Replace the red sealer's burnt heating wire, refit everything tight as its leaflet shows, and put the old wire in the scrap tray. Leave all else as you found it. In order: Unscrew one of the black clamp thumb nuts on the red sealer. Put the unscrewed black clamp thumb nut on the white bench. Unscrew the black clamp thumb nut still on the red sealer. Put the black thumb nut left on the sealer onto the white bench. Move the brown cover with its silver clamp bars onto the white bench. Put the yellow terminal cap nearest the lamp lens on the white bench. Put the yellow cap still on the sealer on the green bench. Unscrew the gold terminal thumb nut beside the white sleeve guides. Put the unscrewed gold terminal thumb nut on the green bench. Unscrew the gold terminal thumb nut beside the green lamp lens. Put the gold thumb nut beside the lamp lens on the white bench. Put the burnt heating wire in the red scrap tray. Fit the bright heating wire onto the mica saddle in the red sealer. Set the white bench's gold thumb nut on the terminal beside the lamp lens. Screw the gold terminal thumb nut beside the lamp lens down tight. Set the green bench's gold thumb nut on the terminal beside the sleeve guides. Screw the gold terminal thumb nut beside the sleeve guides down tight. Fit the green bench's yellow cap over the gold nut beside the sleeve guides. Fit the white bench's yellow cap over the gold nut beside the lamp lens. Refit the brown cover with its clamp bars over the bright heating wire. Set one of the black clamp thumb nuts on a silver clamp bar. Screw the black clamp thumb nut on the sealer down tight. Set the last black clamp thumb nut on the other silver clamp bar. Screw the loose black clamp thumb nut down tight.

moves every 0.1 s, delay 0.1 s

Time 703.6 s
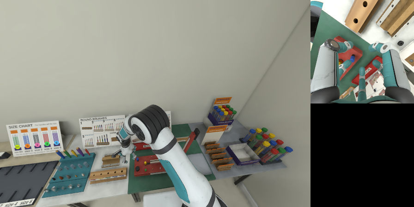C536 R454704351500600500518500598064t500453647i536488647m521529647r478530647l464488647e502564306

R521499496t500511499i489504499m493490499r507491499l512504499
R520499496t500511499i488504499r505493499l512504499
R521500495t500511500i494502500r504495500l506502500
R521499495t500511500i495501500m497496500r503496500l505501500
R521499495t500511500
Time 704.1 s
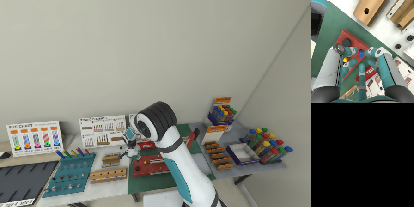C536 R465704349500600500518500598034t500471647i521493647m513519646r487519647l479493647e507560306

R521499495t500502499i494502498m497496499r503496498l506502498
R520499495t500499500i499500500m500499500r500499500l501500500
R520500495t500502500
R519500496t500503499i497501498m498497498r502497498l503501498
R517499497t500508496i490504494m493491494r507491494l510504494
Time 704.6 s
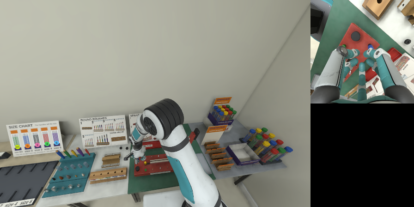C536 R475705347500600500518500598025t500477646i518494646m512516646r488516646l482494647e511557305

R516499496t500501501i501500501m500501501r500501501l499500501
R514499496t500499501i501500501m501501501r499502501l499500501
R512499497t500503499i497501498m498497498r502497498l504501498
R511499498t500500501i504499501m502503501r498503501l496499501
R510500498m503504502
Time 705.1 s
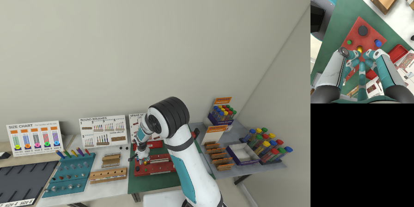C536 R482705346500600500518500598015t500482645i513496644m508511644r492512644l487496644e515555305

R507500498
R504499498
hold
hold
R501509499
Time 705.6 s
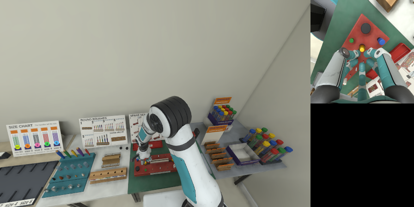C536 R485705345500600500518500598024t500480647i519494646m512516646r488516646l481494646e516554305

R502520499
R501526499
R501526500
R501521499
R501514499
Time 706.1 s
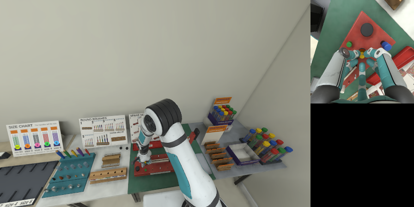C536 R485716345500600500518500598024t500480647i519494646m512516646r488516646l481494646e512560311

R501506499
hold
hold
Rt500503499i499500500m499499500l501500500
Rt500506499i496501500m497496500r502497500l504501500
Rt500505500r502497501
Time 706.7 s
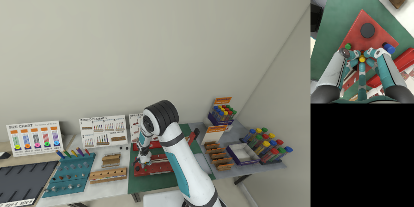C536 R485719345500600500518500598023t500481646i519494646m511516646r488516646l481494646e510563313

Rt500504500i496501500m497496500l504501500
Rt500504500i496501500m497496500r503496500l504501500
Rt500505500i496501500m497496500r503495500l504501500
Rt500499500i496501500m500500499r503495500l505502500
Rt500503498i496501498m497495497r503496497l504501498
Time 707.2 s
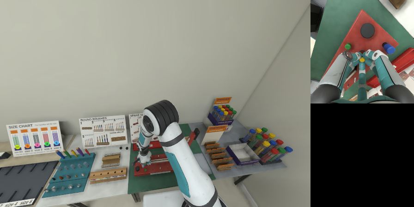C536 R485719345500600500518500598013t500486648i514495647m508512648r491512648l486495647e510563313

Rt500509494i490504493m493489492r507491492l511503493
Rt500513493i485505490m489485490r510487489l515505490
Rm490486490
R501498499t500511494l514505491
R501495499
R501490499t500511493i485505490l515505490
R501484499t500512493i484506490m489485489r510486490l516505490
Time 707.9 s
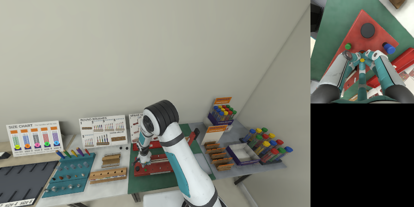C536 R485719345500600500518500598010t500487646i513496646m508511646r492511646l488496646e510563312

R501483499
R501483500r510486489
R501489500
hold
hold
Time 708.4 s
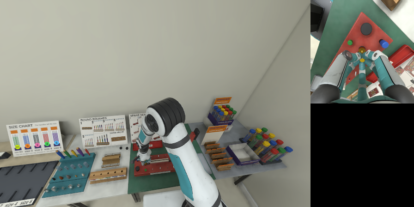C536 R485711346500600500518500598010t500487646i513496646m508511646r492511646l488496646e513558308

hold
R494492503
R485486509
R472488517
R462495523
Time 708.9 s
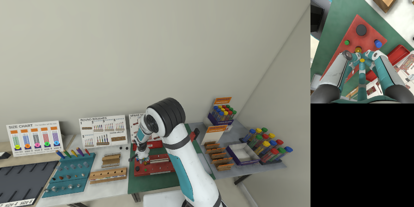C536 R480708348500600500518500598010t500487646i513496646m508511646r492511646l488496646e513557308

R457499525
R457500526
R458502526m490484489r510486490
R458505525
R461514523
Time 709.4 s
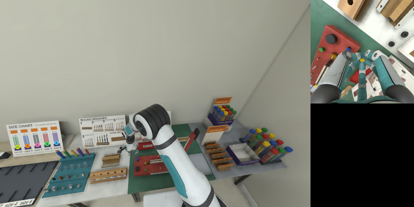C536 R457708362500600500518500598010t500487646i513496646m508511646r492511646l488496646e503567312

R465524521
R473535516
R482541511
R491542506
R497537502
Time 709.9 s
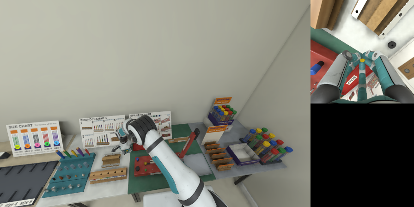C536 R442725371501600499518501598010t500487646i513496646m508511646r492511646l488496646e493588319

R500528500
R501518499
R501508499
hold
hold
